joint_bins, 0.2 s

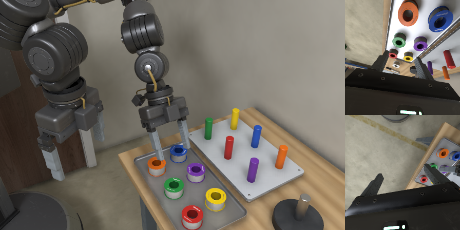R joints 137 -7 -144 86 -31 50 -172, 557 -46 958, 0 0 -100, 0 100 0, 110. L joints 111 25 -122 93 -43 2 133, 657 155 847, 39 -26 -88, 47 88 -5, 70. Torso joints 581. Camera 916 -373 1366, -36 73 -58, 90 44 0

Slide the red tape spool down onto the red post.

128 128 128 128 128 128 128 255 111 115 130 103 148 123 102 148 128
